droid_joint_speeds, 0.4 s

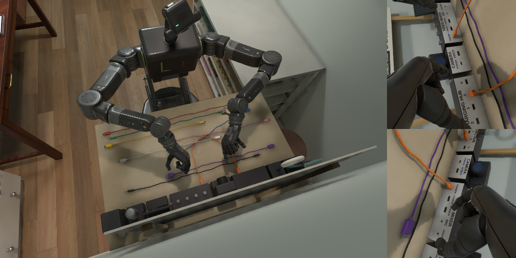R joints 117 37 -96 95 66 -55 -13, 674 -131 92, 56 -37 -74, 42 90 -12, 39, tips 18 12 122, 14 88 125, 6 44 74, -10 40 66, -22 40 59. L joints 116 45 -99 103 51 -43 -5, 675 148 94, 72 28 -64, -38 93 -2, 72, tips 15 12 123, 15 -105 124, 7 -44 74, -10 -40 66, -21 -39 60. Torso joints 130. Base. Camera 897 -179 997, -39 18 -90, 30 95 6

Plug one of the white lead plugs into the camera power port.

[0.00, 0.00, 0.00, 0.00, 0.00, 0.00, 0.00, 0.27, -0.008, -0.022, -0.004, 0.001, 0.011, -0.001, 0.000, 0.000, 0.000, 0.000, 0.000, 0.000, 0.000, 0.000, 0.000, 0.00, 0.00, 0.00, 0.00, 0.00, 0.00, 0.00, 0.26, 0.000, 0.000, 0.000, 0.000, 0.000, 0.000, 0.000, 0.000, 0.000, 0.000, 0.000, 0.000, 0.000, 0.000, 0.000, 0.000, 0.000, 0.000, 0.000]
